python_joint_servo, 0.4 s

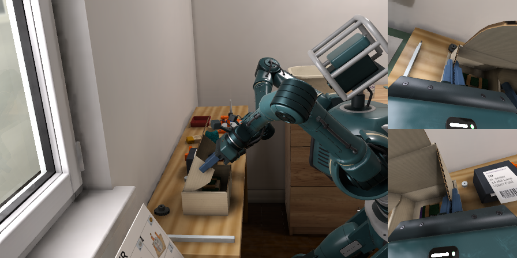R joints 125 27 -124 131 -139 76 119, 491 -101 924, 87 -2 -48, -3 -100 -1, 2. L joints 140 23 -127 121 -109 61 106, 497 91 964, 75 3 -66, 6 -100 3, 2. Torso joints 247. Base. Camera 324 1243 1484, 16 -93 -32, -99 -14 -7
right.servo_j([2.179, 0.477, -2.167, 2.280, -2.425, 1.330, 2.076])
right.gripper.move(0.002)
left.servo_j([2.440, 0.406, -2.210, 2.116, -1.909, 1.057, 1.858])
left.gripper.move(0.002)
torso.move(0.247)
base.move(0.000, 0.000, 0.000)

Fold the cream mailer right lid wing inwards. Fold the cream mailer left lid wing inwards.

right.servo_j([2.043, 0.368, -2.281, 2.327, -2.752, 1.616, 2.320])
right.gripper.move(0.000)
left.servo_j([2.379, 0.351, -2.261, 2.299, -2.304, 1.248, 2.252])
left.gripper.move(0.016)
